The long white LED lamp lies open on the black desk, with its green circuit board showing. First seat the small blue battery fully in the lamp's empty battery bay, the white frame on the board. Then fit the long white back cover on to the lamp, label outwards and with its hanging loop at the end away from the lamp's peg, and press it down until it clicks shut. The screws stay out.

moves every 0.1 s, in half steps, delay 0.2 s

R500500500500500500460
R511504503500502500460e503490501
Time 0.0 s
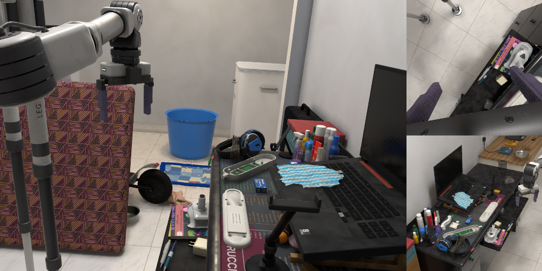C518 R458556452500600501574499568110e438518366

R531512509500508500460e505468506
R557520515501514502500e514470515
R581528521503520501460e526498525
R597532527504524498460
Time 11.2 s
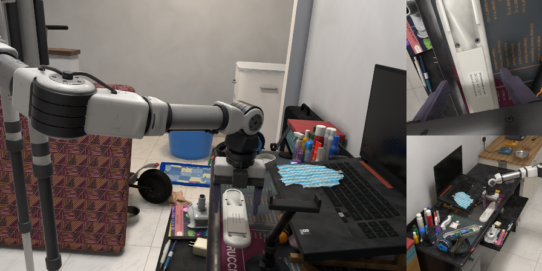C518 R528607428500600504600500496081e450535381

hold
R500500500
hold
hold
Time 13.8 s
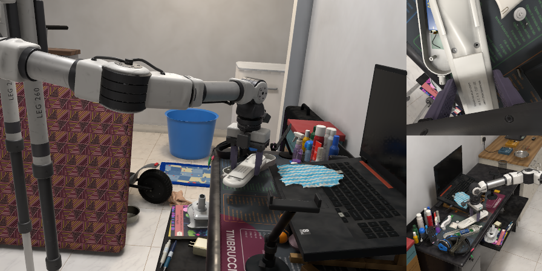C518 R539598477502600504587501450059e467531419

R523508596499526498500
R519506580501522497500
R512504559501516497500
R508502534502510499500
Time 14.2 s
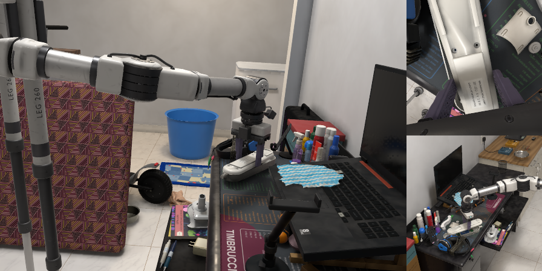C518 R543600495502600503577501436059e468531439

R503500514500504500500
R501500502
hold
hold
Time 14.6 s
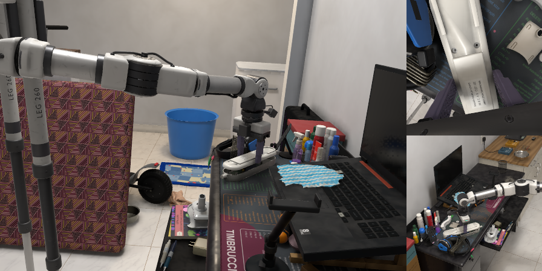C518 R544601502503600503572500431059e467531451

hold
R502508499
R502516499
R501520502
R500516500
R500514500
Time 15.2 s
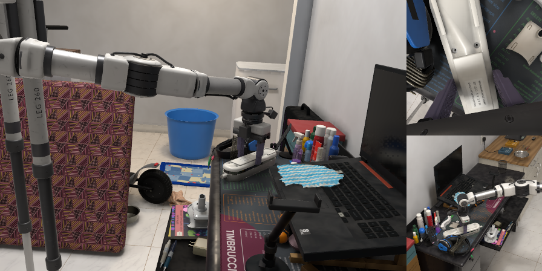C518 R544603502503600503572500431059e466532453

R500512500
R500512500
hold
hold
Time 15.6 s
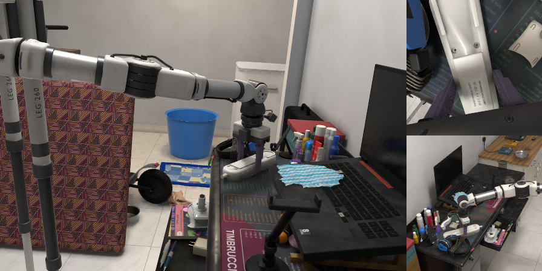C518 R544605501503600503572500431059e466533453

R500506500
R500500500
R500496500
R500492500
R500490500
